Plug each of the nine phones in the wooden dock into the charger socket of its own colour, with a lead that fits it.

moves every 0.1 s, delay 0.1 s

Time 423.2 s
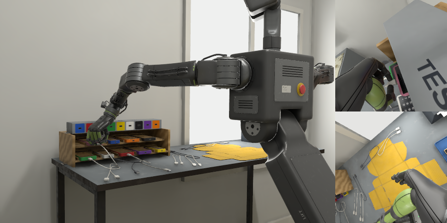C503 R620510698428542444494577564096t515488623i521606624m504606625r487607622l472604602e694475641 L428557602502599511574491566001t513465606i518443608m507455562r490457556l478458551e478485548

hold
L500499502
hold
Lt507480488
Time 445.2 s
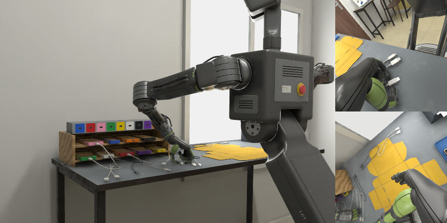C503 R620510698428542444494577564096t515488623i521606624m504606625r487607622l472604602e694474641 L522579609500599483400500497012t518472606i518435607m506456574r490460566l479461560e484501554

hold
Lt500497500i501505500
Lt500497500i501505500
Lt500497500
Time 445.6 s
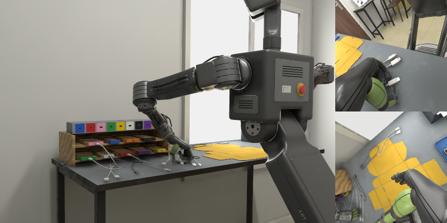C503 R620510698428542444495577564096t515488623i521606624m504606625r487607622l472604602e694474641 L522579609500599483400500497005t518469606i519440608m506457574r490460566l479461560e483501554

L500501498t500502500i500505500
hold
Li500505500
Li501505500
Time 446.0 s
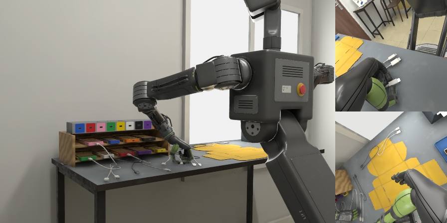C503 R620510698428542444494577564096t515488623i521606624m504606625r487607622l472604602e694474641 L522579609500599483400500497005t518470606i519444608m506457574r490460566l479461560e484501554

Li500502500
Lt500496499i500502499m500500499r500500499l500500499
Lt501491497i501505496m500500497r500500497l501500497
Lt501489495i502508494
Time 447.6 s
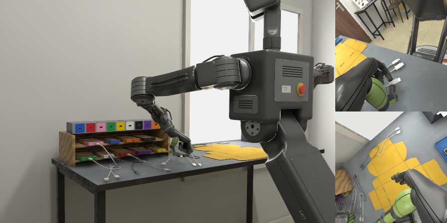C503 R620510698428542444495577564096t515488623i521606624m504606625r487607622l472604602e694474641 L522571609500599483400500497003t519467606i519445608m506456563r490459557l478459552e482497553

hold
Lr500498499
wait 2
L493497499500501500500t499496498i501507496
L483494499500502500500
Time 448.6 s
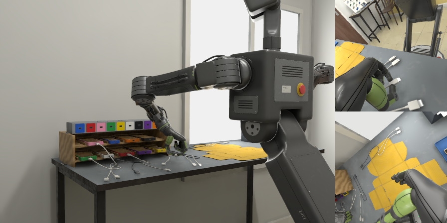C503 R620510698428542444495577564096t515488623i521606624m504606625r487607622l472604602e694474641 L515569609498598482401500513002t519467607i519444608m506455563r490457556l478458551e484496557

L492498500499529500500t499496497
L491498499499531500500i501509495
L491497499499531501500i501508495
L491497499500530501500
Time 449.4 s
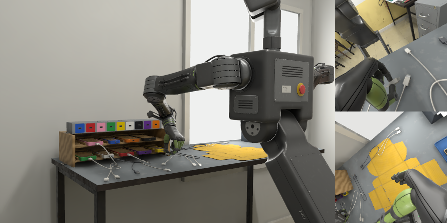C503 R620510698428542444495577564096t515488623i521606624m504606625r487607622l472604602e694474641 L507569609484598489445501584002t519467606i518444608m506455563r490457556l478458551e493495571

L491498499499531501500e505492506
L491497498500531501500
L491497498500530501500
L491498498500530501500
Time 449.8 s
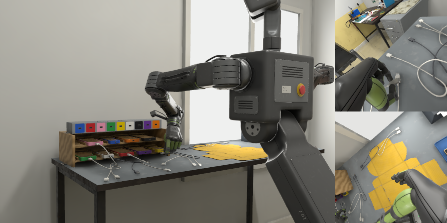C503 R620510698428542444495577564096t515488623i521606624m504606625r487607622l472604602e694475641 L503568610480598498495501600002t519467606i519444608m506455563r490457556l478458551e495489573

L491499498500530500500
L490498499500530500500
L490498499500530501500
L491497498500530501500
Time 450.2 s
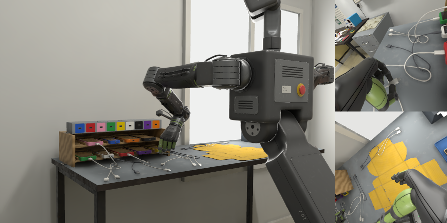C503 R620510698428542444494577564096t515488623i521606624m504606625r487607622l472604602e694475641 L499568610480598507535501593002t519467606i519444608m506455563r490457556l478458551e493486572

L491498498500530501500
L490499500500530501500t499496497i501509494
L487501506500525500500t499497497i501508495
L483504514500517500500
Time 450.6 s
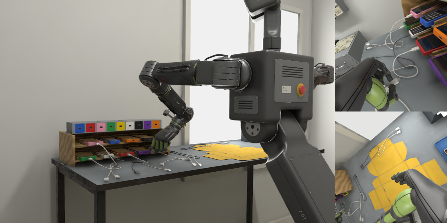C503 R620510698428542444494577564096t515488623i521606624m504606625r487607622l472604602e694475641 L495567610484597516574502567002t519467606i519444608m506455563r490457556l478458551e489480567

L482507519500510501500
L484507520
L487506517t499495497i502510494
L490505514t499497497i502509495
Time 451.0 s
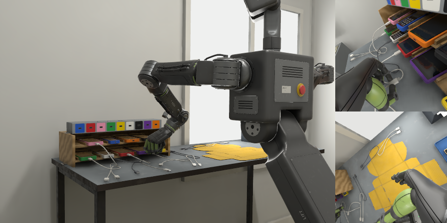C503 R620510698428542444495577564096t515488623i521606624m504606625r487607622l472604602e694475641 L487570619486597518585502553002t519467606i519444608m506455563r490457556l478458551e490482569

L493502508
L497500502i502508495
hold
hold
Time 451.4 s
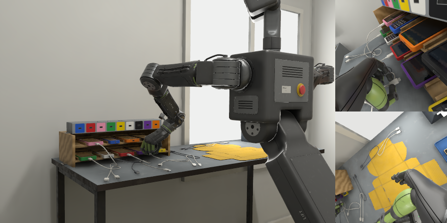C503 R620510698428542444495577564096t515488623i521606624m504606625r487607622l472604602e694475641 L485572623486597518585502553002t519467606i520444608m506455563r490457556l478458551e491483569

hold
hold
hold
hold
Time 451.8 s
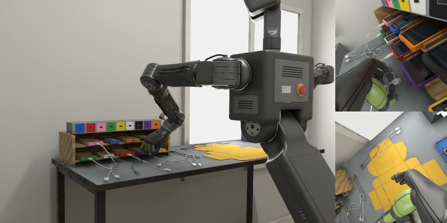C503 R620510698428542444494577564096t515488623i521606624m504606625r487607622l472604602e694475641 L485572623486597518585502553002t518466606i520444608m506455563r490457556l478458551e491483570

L498499502500497499500
L496500505500494499500
L496500506499494500500
L497499504499495500500
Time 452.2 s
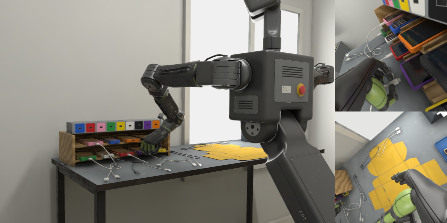C503 R620510698428542444495577564096t515488623i521606624m504606625r487607622l472604602e694475641 L484572624486597517582501557002t518466606i520444608m506455563r490457556l478458551e492484571

L499499502
hold
hold
hold
L498499499
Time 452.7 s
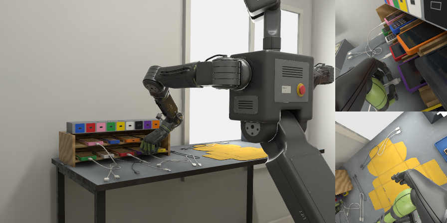C503 R620510698428542444495577564096t515488623i521606624m504606625r487607622l472604602e694475641 L483572625485598516580502561002t518466606i520444608m506455563r490457556l478458551e494486572

L497499500501500500500
L497499501
L498499502
L499498502499498502500
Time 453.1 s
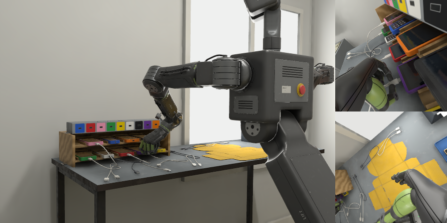C503 R620510698428542444494577564096t515488623i521606624m504606625r487607622l472604602e694475641 L482572626486598517580502561002t518466606i520444608m506455563r490457556l478458551e493486572

L499498502498496504500
L499499502500495501500t501495497i501510493e504510504
L498499502502496498500t501494496i501511492
L497499501502497498500t501492496i500513492
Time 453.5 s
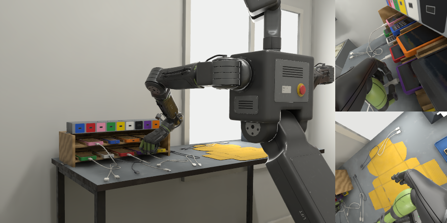C503 R620510698428542444494577564096t515488623i521606624m504606625r487607622l472604602e694475641 L482572627482597514576504564002t517466606i521444608m506455563r490457556l478458551e495488574

L499498501501499499500t502491495i500514491
Lt503489493i502515490
L499499499t503488492i503516489
hold
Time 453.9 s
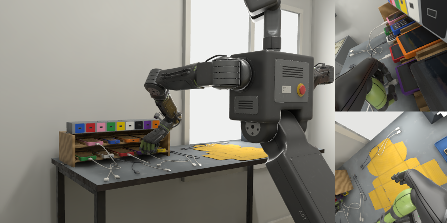C503 R620510698428542444495577564096t515488623i521606624m504606625r487607622l472604602e694475641 L482572628484598515575502566002t516467607i519444608m506455563r490457556l478458551e495488573

L498499499500499500500
L498499500501495498500
L499499501502491496500
L498498501501493499500
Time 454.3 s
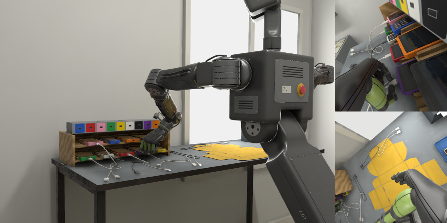C503 R620510698428542444495577564096t515488623i521606624m504606625r487607622l472604602e694475641 L482572628485598515573500568002t516466607i519444608m506455563r490457556l478458551e495489574

L498498501499498503500
hold
L497498501499500501500
hold
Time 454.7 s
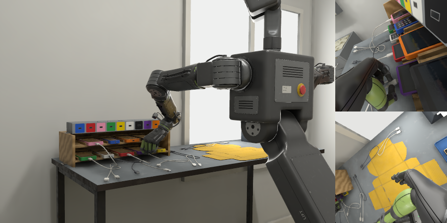C503 R620510698428542444494577564096t515488623i521606624m504606625r487607622l472604602e694475641 L482572628484598514569501572002t516466607i519444608m506455563r490457556l478458551e496490575

hold
L498499497501504501500
L500499494501509501500
L502499492500510500500
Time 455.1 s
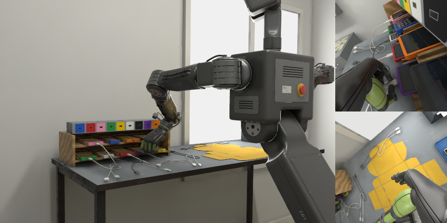C503 R620510698428542444494577564096t515488623i521606624m504606625r487607622l472604602e694475641 L482572628483598514571502571002t516466607i519444608m506455563r490457556l478458551e496489574

L502499492500509499500
L502499494500506499500t502491494i503512492
Lt501496497i501508495
hold
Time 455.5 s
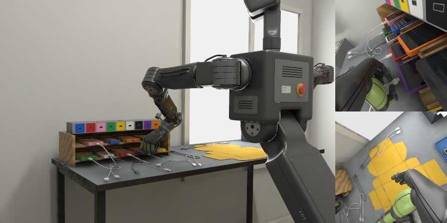C503 R620510698428542444495577564096t515488623i521606624m504606625r487607622l472604602e694475641 L483572625486598517579501561002t518467607i519444608m506455563r490457556l478458551e492487571

hold
L500499500500504500500
L499498500500507500500
L498497500500507501500
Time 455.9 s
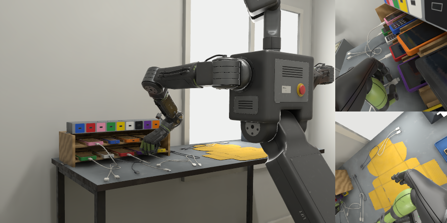C503 R620510698428542444495577564096t515488623i521606624m504606625r487607622l472604602e694475641 L483572626486598517581501559002t519467607i519444608m506455563r490457556l478458551e492487571

L499498500500506500500
L500499500500504500500
hold
hold
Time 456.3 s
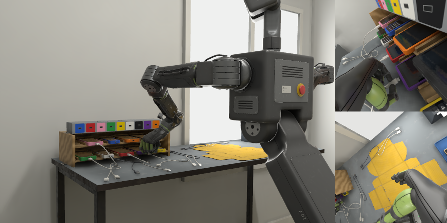C503 R620510698428542444494577564096t515488623i521606624m504606625r487607622l472604602e694475641 L483571626487598518586502552002t519467607i519444608m506455563r490457556l478458551e491485570

hold
L497499500501502497500
L495499502502504496500
L496499502501501499500
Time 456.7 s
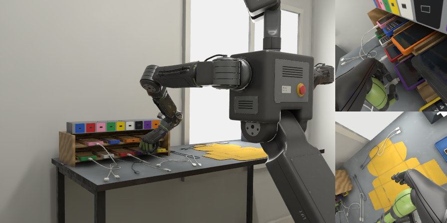C503 R620510698428542444495577564096t515488623i521606624m504606625r487607622l472604602e694475641 L482571627491598519587499549002t519467607i519444608m506455563r490457556l478458551e490485568

L499499502499497502500
L499499502500496501500
L499498502502496498500
L499498500502497497500
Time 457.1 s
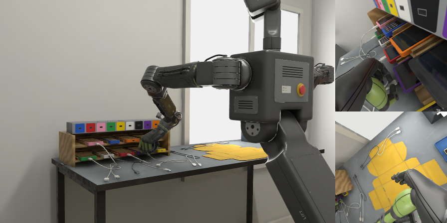C503 R620510698428542444494577564096t515488623i521606624m504606625r487607622l472604602e694475641 L481571628490598519585498553002t519467607i519445607m506455563r490457556l478458551e491486570

hold
hold
Lt498495496i501507497
L500499498
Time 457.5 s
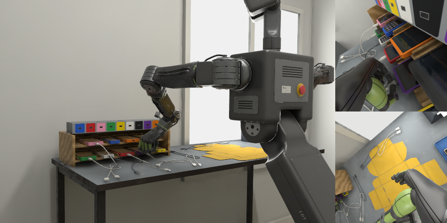C503 R620510698428542444495577564096t515488623i521606624m504606625r487607622l472604602e694475641 L481571628491598520584497554002t519467607i519445607m506455563r490457556l478458551e491486569

L502500494500504500500
L504500491500507500500
L503500493500505500500
hold
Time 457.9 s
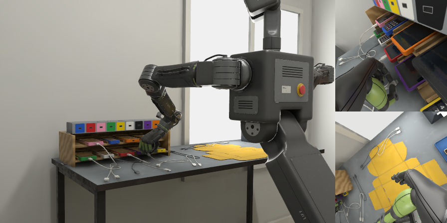C503 R620510698428542444495577564096t515488623i521606624m504606625r487607622l472604602e694475641 L483572626492598520588497548002t518467607i519444608m506455563r490457556l478458551e489485567

hold
L500499499
L501497498
L504490498500496500500
L508483497500490500500
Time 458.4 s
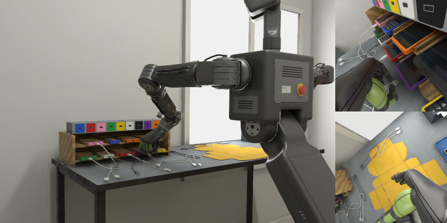C503 R620510698428542444495577564096t515488623i521606624m504606625r487607622l472604602e694475641 L483571626492598520587497549002t518467607i519444608m506455563r490457556l478458551e489485567

L512481497499487500500
L516486497498485500500
L522499496498481500500
L526513495498478500500
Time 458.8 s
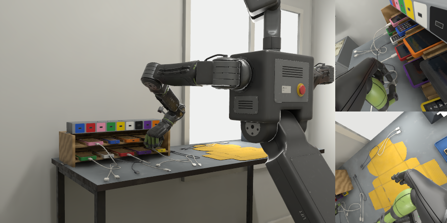C503 R620510698428542444494577564096t515488623i521606624m504606625r487607622l472604602e694475641 L491565625487598515572499569002t518467607i519444608m506455563r490457556l478458551e493484572

L523522495498481499500
L517524496498486499500
L510520497499492500500
L504515498
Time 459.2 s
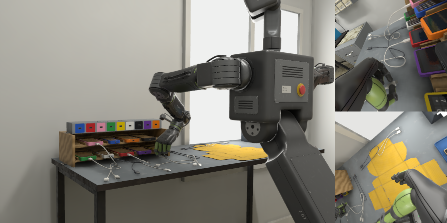C503 R620510698428542444495577564096t515488623i521606624m504606625r487607622l472604602e694475641 L498574623485599509555501583002t518467607i519444608m506455563r490457556l478458551e499491577

L500510498
L500507498
L500504498
Lt500495496i502508495
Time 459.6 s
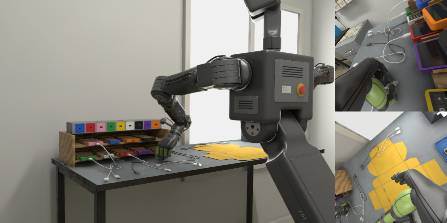C503 R620510698428542444494576564096t515488623i521606624m504606625r487607622l472604602e694475641 L499578623485598509555500584002t518467607i518444609m506455563r490457556l478458551e501495578

Lt500494495i502510493
Lt500492494i502512492
Lt500493496i502510494
Lt500498499i500503499
